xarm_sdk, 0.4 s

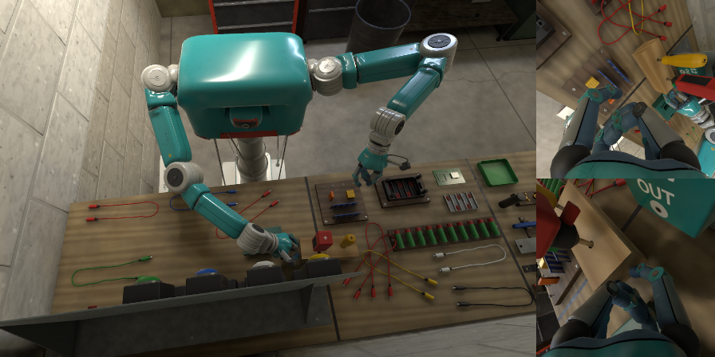R 550 144 907, 6 68 -73, -6 -73 -68, 0, tips 0 22 80, 15 0 123, 0 -7 98, -14 0 123. L 385 361 1064, 44 -9 -89, 89 16 42, 0, tips 0 -22 80, 15 0 123, 0 8 97, -15 0 123. Base. Camera 715 26 1860, -42 4 -91, 7 100 1
right.set_servo_cartesian([550.0, 143.6, 906.9, -137.2, 0.0, -5.0])
right.set_gripper_position(0)
right.move_thumb(0.0, 22.4, 80.1)
right.move_index(15.3, 0.0, 122.9)
right.move_middle(0.0, -7.1, 98.0)
right.move_ring(-14.0, 0.0, 123.0)
left.set_servo_cartesian([384.5, 361.0, 1063.8, 154.7, 8.8, 95.9])
left.set_gripper_position(0)
left.move_thumb(0.0, -22.1, 79.7)
left.move_index(15.4, 0.0, 122.8)
left.move_middle(0.0, 7.8, 97.4)
left.move_ring(-15.4, 0.0, 122.8)
base.move(0.0, 0.0, 0.0)

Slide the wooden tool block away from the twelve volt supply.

right.set_servo_cartesian([549.7, 156.0, 907.8, -137.0, -0.1, -5.0])
right.move_thumb(0.0, 23.6, 85.4)
right.move_index(15.4, 0.0, 122.9)
right.move_middle(0.0, -16.0, 88.3)
right.move_ring(-18.7, 0.0, 124.7)
left.set_servo_cartesian([384.5, 361.3, 1063.7, 154.7, 8.8, 95.9])
left.move_thumb(0.0, -23.4, 85.1)
left.move_index(15.3, 0.0, 122.9)
left.move_middle(0.0, 16.4, 87.2)
left.move_ring(-15.3, 0.0, 122.9)
base.move(-0.2, 0.0, 0.0)
